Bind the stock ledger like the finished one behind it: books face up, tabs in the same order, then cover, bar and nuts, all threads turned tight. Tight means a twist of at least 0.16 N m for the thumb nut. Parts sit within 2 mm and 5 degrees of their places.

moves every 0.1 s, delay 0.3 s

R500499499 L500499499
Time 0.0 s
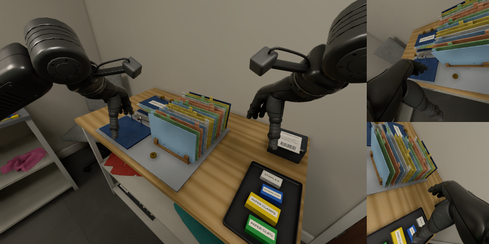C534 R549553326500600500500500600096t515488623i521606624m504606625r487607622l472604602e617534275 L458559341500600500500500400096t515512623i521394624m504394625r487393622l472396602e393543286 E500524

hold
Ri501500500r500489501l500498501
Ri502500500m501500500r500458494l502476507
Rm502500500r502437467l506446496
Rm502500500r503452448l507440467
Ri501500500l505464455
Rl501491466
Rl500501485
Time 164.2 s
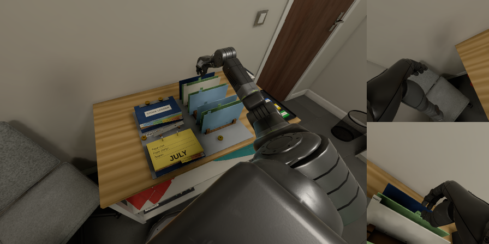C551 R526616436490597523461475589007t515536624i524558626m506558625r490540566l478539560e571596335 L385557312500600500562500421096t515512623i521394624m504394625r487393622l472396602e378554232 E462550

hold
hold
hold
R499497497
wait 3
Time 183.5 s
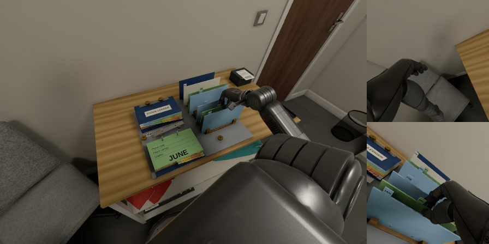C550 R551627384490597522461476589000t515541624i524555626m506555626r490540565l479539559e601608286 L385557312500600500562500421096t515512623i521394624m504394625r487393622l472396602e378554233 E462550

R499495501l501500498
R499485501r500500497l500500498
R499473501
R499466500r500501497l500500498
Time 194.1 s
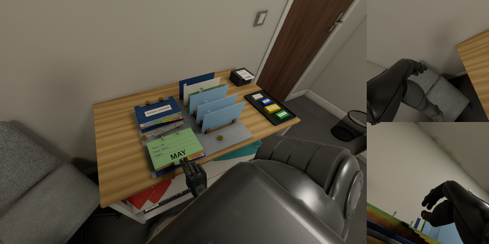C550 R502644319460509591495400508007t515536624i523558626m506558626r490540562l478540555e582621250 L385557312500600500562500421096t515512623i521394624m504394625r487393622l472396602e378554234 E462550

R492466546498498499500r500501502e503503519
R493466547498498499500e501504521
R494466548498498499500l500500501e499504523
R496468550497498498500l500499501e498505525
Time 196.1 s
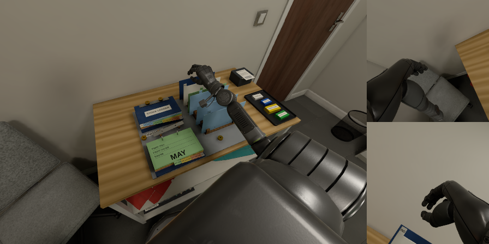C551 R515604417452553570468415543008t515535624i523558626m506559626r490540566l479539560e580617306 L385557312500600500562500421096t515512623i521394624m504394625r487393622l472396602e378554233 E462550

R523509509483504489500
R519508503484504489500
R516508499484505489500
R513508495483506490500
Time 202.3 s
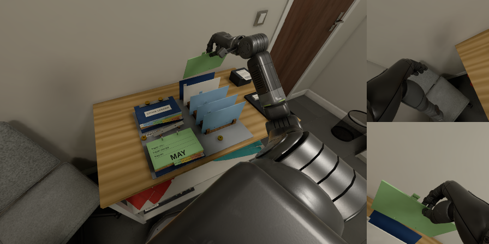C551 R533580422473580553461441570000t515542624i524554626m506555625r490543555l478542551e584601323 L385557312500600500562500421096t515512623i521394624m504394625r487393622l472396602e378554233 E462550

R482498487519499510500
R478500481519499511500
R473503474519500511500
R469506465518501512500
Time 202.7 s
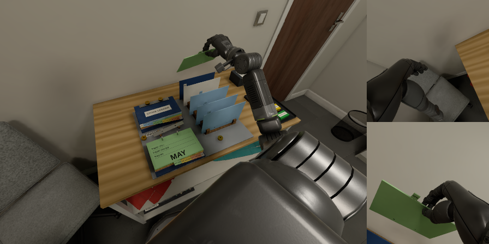C551 R527579421460557572469418548000t515542624i524554626m506555626r490543555l478542551e578614314 L385557312500600500562500421096t515512623i521394624m504394625r487393622l472396602e378554233 E462550

R467509458517501511500
R466512452515502510500
R467515448513502508500
R469518447511502506500
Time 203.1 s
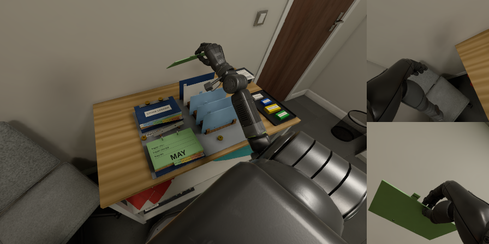C551 R516580411454532583483405527000t515542624i524554626m506555626r490543555l478542551e571624301 L385557312500600500562500421096t515512623i521394624m504394625r487393622l472396602e378554233 E462550

R472521446509502505500
R476524447507501504500e503505461
R479526448506501504500e508501464
R482528448505501503500
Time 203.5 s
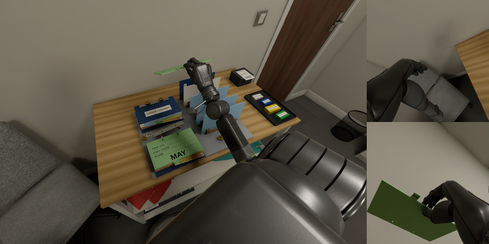C550 R505585394454514588492401512000t515542624i524554626m506555626r490543555l478542551e567630288 L385557312500600500562500421096t515512623i521394624m504394625r487393622l472396602e378554233 E462550

R485531448505501502500
R488534449504501502500
R491536451504500502500
R494537451503500502500e517491483
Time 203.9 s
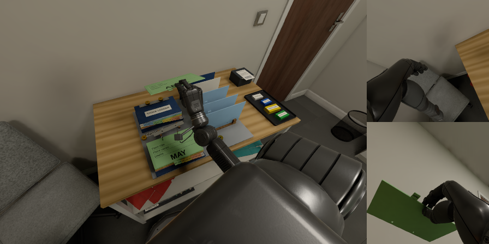C550 R496596371457503590498400503000t515542624i524554626m506555626r490543555l478542551e569630268 L385557312500600500562500421096t515512623i521394624m504394625r487393622l472396602e378554233 E462550

R498540453503500501500e518491487
R502543455502501501500e513492486
R505544457502500500500e506494484
R507541461502500500500e507495492
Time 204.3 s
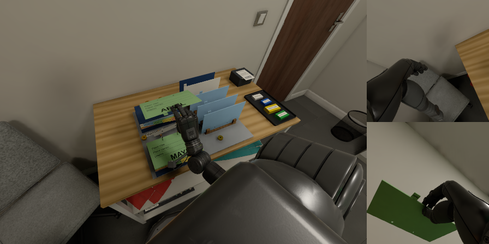C550 R493608354458498591501400498000t515542624i524555626m506555626r490543555l478542551e572628260 L385557312500600500562500421096t515512623i521394624m504394625r487393622l472396602e378554233 E462550

R507536468502500500500e508497501
R507529477502500500500
R505520486
R503510494
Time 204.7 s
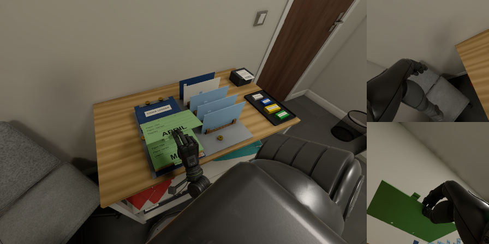C550 R495624336460495591502400495000t515542624i524555626m506555626r490543555l478542551e576626255 L385557312500600500562500421096t515512623i521394624m504394625r487393622l472396602e378554233 E462550

hold
hold
hold
hold
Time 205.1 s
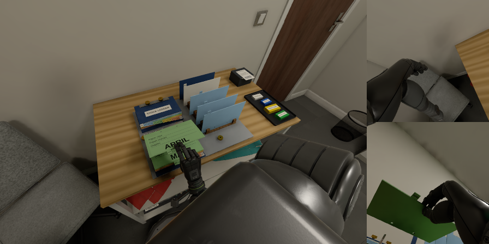C550 R497632329460493591502400494000t515542624i524555626m506555626r490543555l478542551e577625255 L385557312500600500562500421096t515512623i521394624m504394625r487393622l472396602e378554233 E462550

R500500502
R500500503
hold
hold
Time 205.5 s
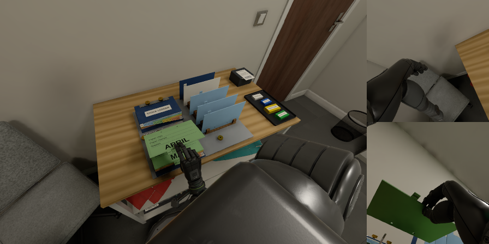C550 R497632329460493591502400494000t515542624i524555626m506555626r490543555l478542551e577625255 L385557312500600500562500421096t515512623i521394624m504394625r487393622l472396602e378554233 E462550

hold
R501506499502500502500
R502513498505500503500
R502518498507499504500
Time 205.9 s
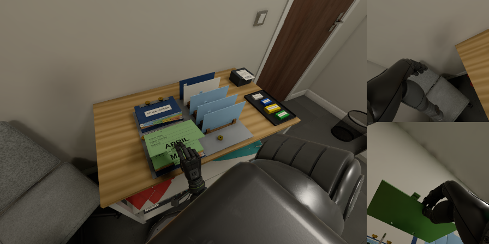C550 R497632330460493591502400494000t515542624i524555626m506555626r490543555l478542551e577625255 L385557312500600500562500421096t515512623i521394624m504394625r487393622l472396602e378554233 E462550

R501518498507499504500
R501519498506499504500
R501517498506499504500
R501513499
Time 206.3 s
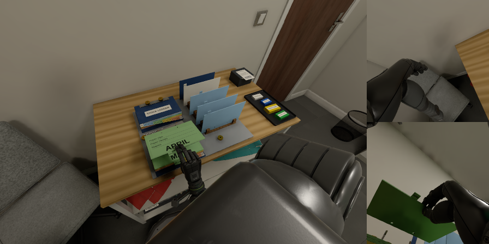C550 R498636329460487591506401488000t515542624i524555626m506555626r490543555l478542551e574627258 L385557312500600500562500421096t515512623i521394624m504394625r487393622l472396602e378554234 E462550

R501510500502500501500
R501508500
R500507500
R500505499
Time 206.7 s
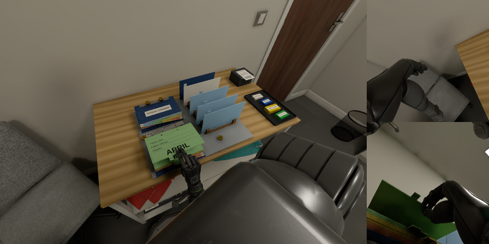C550 R498643328459478589511402481000t515542624i524555626m506555626r490543555l478542551e568630262 L385557312500600500562500421096t515512623i521394624m504394625r487393622l472396602e378554233 E462550

R500504499
R501504500i497489495m500491495
R502504500
R501504500
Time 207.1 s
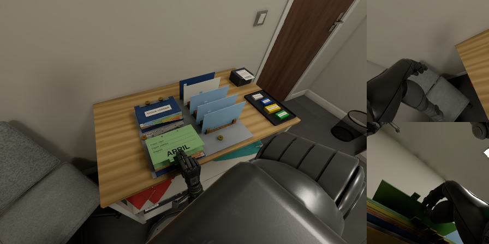C550 R498646328460478589511403480000t515542624i524554626m506555626r490543555l478542551e566631263 L385557312500600500562500421096t515512623i521394624m504394625r487393622l472396602e378554233 E462550

R500504500
R500504500498500499500
R500504501495500498500
R500503500493500497500e511496496
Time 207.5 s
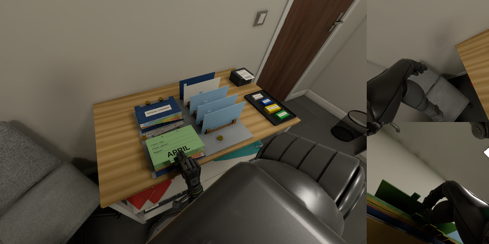C550 R498648328459478589511402480000t515542624i523555625m506555626r490543555l478542551e565631263 L385557312500600500562500421096t515512623i521394624m504394625r487393622l472396602e378554233 E462550

R500502500491500496500
R500501500489500495500
R501499500487500494500
R501498500487500494500e520489488
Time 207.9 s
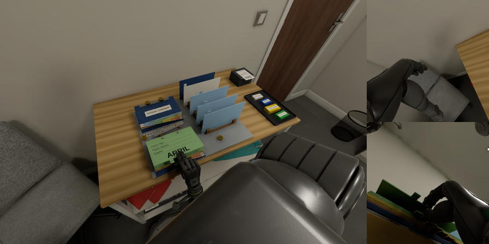C550 R498649329459483590509401486000t515543624i523555626m506555626r490543555l478542551e566631262 L385557312500600500562500421096t515512623i521394624m504394625r487393622l472396602e378554234 E462550

R501498500488500495500
R500498499493500497500
R500499499
hold
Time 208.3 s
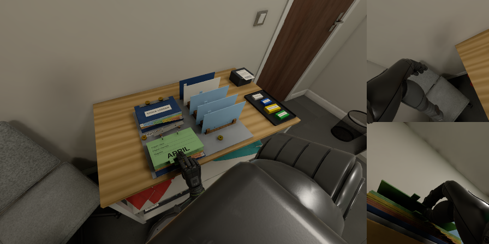C550 R498650329459504591500400504000t515542624i523555625m506555625r490543555l478542551e575627257 L385557312500600500562500421096t515512623i521394624m504394625r487393622l472396602e378554233 E462550

hold
R500498500t501510497i499495498m500495498
Rt501500500i500499500m500499500
R500498500t500499500i500501500m500501500
Rt500499500i500502500m500502500
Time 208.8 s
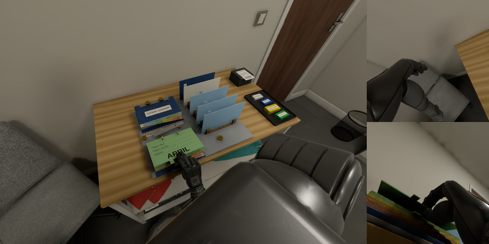C550 R498650328459508591498400508000t515542624i523555625m506555625r490543555l478542551e575626256 L385557312500600500562500421096t515512623i521394624m504394625r487393622l472396602e378554233 E462550

R501498499t500499500i500503500m500503500
R502498497t500498499i500503500m500503500
R504499493i500501500m500501500
R505499490
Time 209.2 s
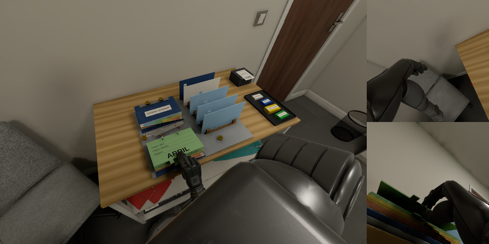C550 R498650329459508591498400508002t515539625i523556625m507556626r490543555l478542551e576626256 L385557312500600500562500421096t515512623i521394624m504394625r487393622l472396602e378554233 E462550

R505499488
R505496488
R505490489t500499500r500499501l500499501
R504482493r500499502l501497503
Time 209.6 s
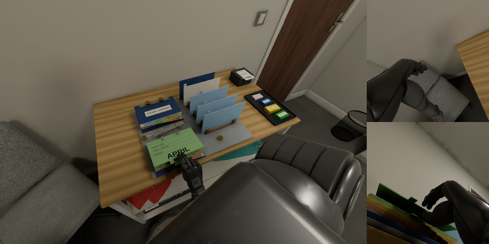C550 R499649326459508591498400508006t515537624i523558625m507558626r490543555l478542551e577625255 L385557312500600500562500421096t515512623i521394624m504394625r487393622l472396602e378554233 E462550

R499476505499499500500i501500500r500498506l500499504
R494472519499499499500r500499504l501498504
R491466532499499499500r500499507l501499505
R490462539498499499500
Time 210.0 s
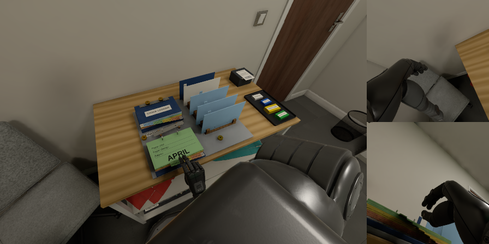C550 R501645322459508591498400508007t514536624i523558625m507558626r490542557l478540553e581622251 L385557312500600500562500421096t515512623i521394624m504394625r487393622l472396602e378554234 E462550

R492461544498499499500r500499503
R494461546498498499500r500500502l500500502e503504521
R497463549498498498500r500500501e502504525
R499466550497498498500
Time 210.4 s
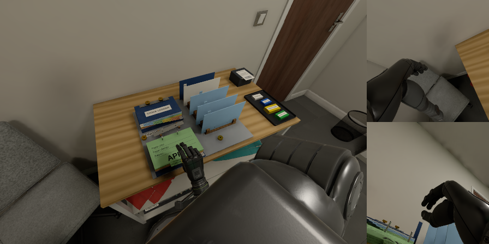C550 R498634332458511590497401510007t514536624i524558625m507558626r490541564l479539558e582622254 L385557312500600500562500421096t515512623i521394624m504394625r487393622l472396602e378554233 E462550

R503468553496498498500
R506471553496497498500
R510474554496497497500
R513477556495497496500
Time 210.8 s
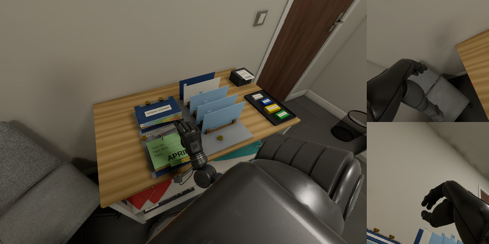C550 R496619351456515588494401513007t514536624i524558625m507558626r490540566l478539560e583624262 L385557312500600500562500421096t515512623i521394624m504394625r487393622l472396602e378554233 E462550

R516481557494497496500
R519484557493497495500
R523487557492497494500
R526490556490497494500
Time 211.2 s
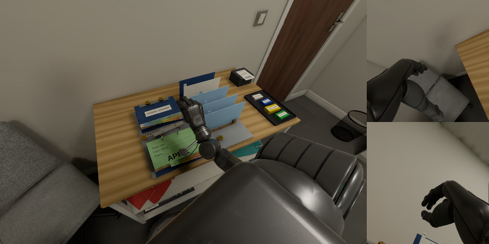C550 R500609374452523585489403520007t514536624i524558625m507558626r490540566l478539560e582625277 L385557312500600500562500421096t515512623i521394624m504394625r487393622l472396602e378554233 E462550

R529494554489497493500
R532498552488497491500e503488535
R534501548486498489500e499490532
R534504542484498488500e498489530
